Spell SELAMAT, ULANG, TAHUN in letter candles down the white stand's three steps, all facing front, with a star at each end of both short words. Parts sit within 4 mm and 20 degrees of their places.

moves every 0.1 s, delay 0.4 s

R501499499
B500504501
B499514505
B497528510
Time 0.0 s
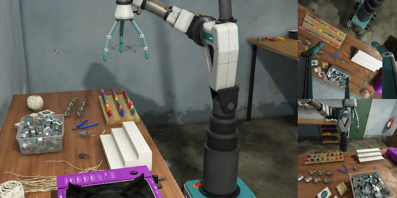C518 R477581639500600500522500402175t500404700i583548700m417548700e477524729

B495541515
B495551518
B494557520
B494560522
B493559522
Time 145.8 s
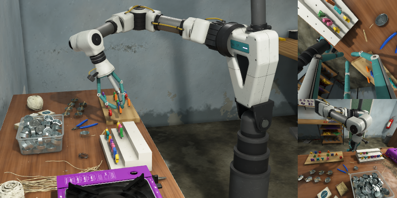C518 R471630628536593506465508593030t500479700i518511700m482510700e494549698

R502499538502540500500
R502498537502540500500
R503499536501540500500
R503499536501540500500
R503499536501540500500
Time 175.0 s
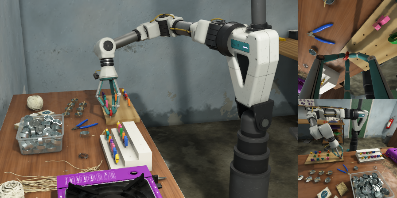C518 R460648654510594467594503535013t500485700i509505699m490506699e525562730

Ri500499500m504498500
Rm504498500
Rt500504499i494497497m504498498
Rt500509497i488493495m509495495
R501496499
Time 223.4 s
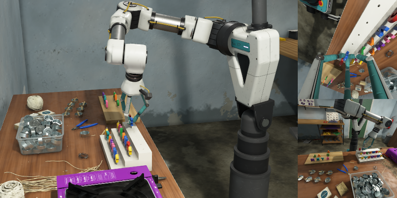C518 R483635594490593535403499476004t500486699i505503699m496503700e482542654

Rt500493500i509505500m491505500
Rt500493500i511506500m488506500
Rt500496500
Rt500501500i504502500
R501498500t500503500
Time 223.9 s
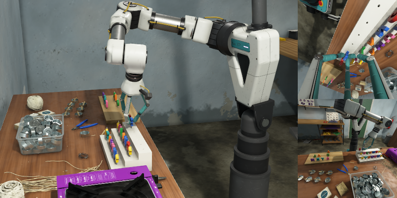C518 R483635594490593535403499476010t500482699i507505699m494505699e482542654

R501494500
R501487500
R501476502
R499469510500502500500
R495468525500507500500
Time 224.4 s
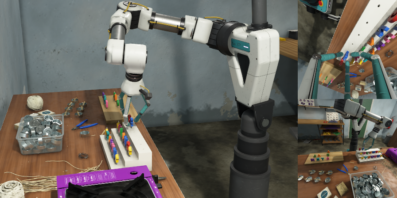C518 R483635594490593535403499476030t500478699i518510699m482511699e482542654

R491474542500514500500
R487483554500524500500e511497554
R485491560500532499500e514502559
R484496562500538499500
R484498563500540499500
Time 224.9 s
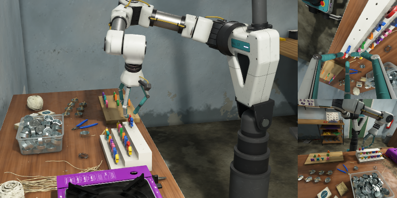C518 R483626597491593535402499478029t500479699i518510699m482511699e483538659

R484499564501541500500
R485499564501541500500
R486499564500542500500
R487499565500542500500e531515553
R487499565500541500500e532515549
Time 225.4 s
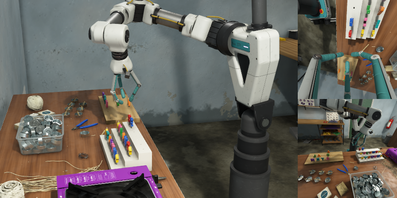C518 R477622622508594534403500523029t500479699i518510699m482511699e489539684

R487499565500541500500e533515545
R488499565500541500500e533516542
R489499565500541500500e534517538
R490498564500541500500e534516534
R490499564500541500500
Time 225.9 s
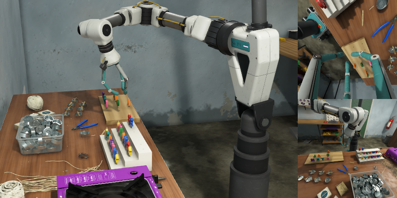C518 R471622652528594521439501579029t500479699i518510699m482511699e505547711

R490499564501541500500
R491499564501541501500
R492498564501541501500
R492499563500541501500
R492501562500541501500
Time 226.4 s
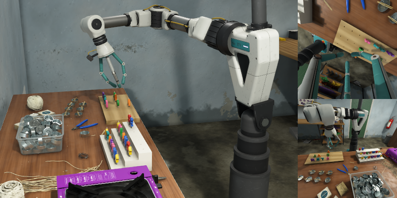C518 R466622678535594500495502600029t500479699i518510699m482511699e519554725

R493506560500541501500
R494513558501542501500
R496522551501541500500
R498531537501539500500
R500534523501534501500
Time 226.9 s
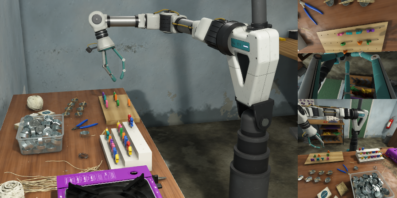C518 R462622704528594479554502584029t500479699i518510699m482511699e531560733

R502531510501527501500
R503523503500518501500e513509504
R502515499500510501500e506506501
R502509499e501505500
hold
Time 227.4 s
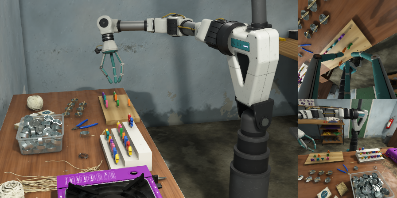C518 R459633720515594468589502546029t500479699i518510699m482511699e539564737

hold
hold
hold
hold
hold
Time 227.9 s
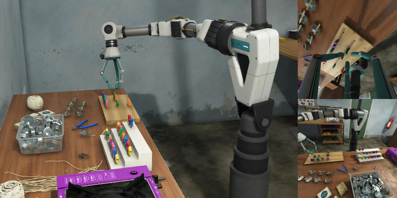C518 R459640721508594467595503531029t500479699i518510699m482511699e543567738

hold
hold
hold
R502498498
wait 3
R503512498500503500500t500503500i497498500m503498500
R503524498500506500500m504498500
R504529498500506500500t500504500i497498500m504498500
R503525499t500504500i497498500m504498500
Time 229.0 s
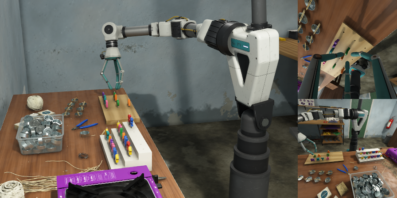C518 R459640721508594467595503531029t500479699i518510699m482511699e543567738

R502515499i497498500m504498500
R502507499t500504500i497498500m504498500
Rt500499500i497498500m504498500
Ri497498500m504498500
Ri497498500m504497500
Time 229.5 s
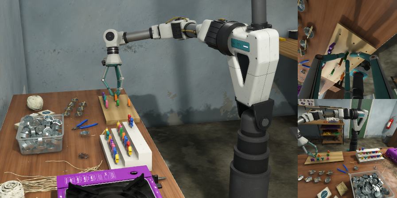C518 R459650721506594466597503525017t500484699i513507699m488507699e544568739

Ri497498500m504497500
Ri497498500m504497500
Ri497498500m504497500
Ri497498500
Ri496498500
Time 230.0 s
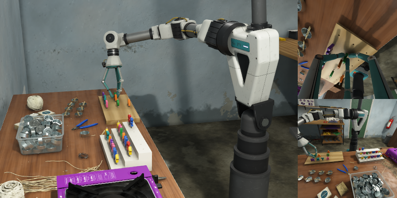C518 R459651721506594466597503525011t500483699i509505699m493504699e544568739

Rt500499500i496498500
Rt500504499i495498498m507496497
R502495499t500508497i490495495m512494494
R502491499t500512496i487493493m516492492
R502481498t500510497m515492493
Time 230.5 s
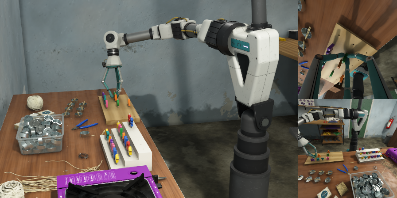C518 R459651721506594466597503525007t500482699i506503700m495503700e544568739

R502469495
R503457488500497500500
R505448478500492500500
R507446467500483500500
R508451456500473499500
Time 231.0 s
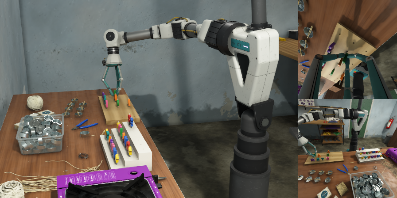C518 R459646720506594466597503525004t500484698i505502699m497502699e545568739

R509460447500465499500
R510469440500461499500
R511477436500459500500
R512483433500458500500
R512489431500458499500e463483480
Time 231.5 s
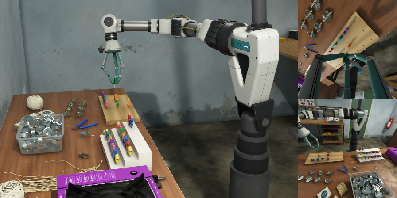C518 R462626706515594469586503550004t500484698i505502699m497502699e541565738

R513493430499458499500e460481477
R513496430499458499500e458479473
R513497430499458500500
R514498429500458500500
R514498428500457500500
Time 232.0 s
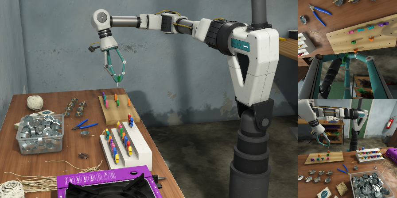C518 R467619682529594482547502588004t500484698i505502699m497502699e530559732

R515499427499457500500e455482453
R515499427499458500500
R516499428499458500500
R517498428499458500500
R517499427499458500500e465488437
